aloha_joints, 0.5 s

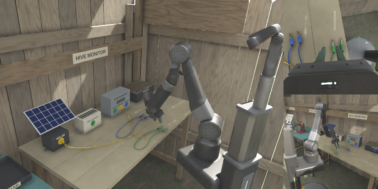R joints -38 35 116 -42 47 141, 429 88 70, 18 -47 -86, -93 -36 0, 34. Torso joints 462. Base. Camera -656 884 841, 78 -48 -40, -50 -86 4
[-0.657, 0.619, 2.017, -0.725, 0.815, 2.453, 0.31, 0.462, 0.000, 0.000, 0.000]

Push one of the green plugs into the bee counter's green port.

[-0.663, 0.630, 2.049, -0.742, 0.789, 2.499, 0.31, 0.462, 0.000, 0.000, 0.000]
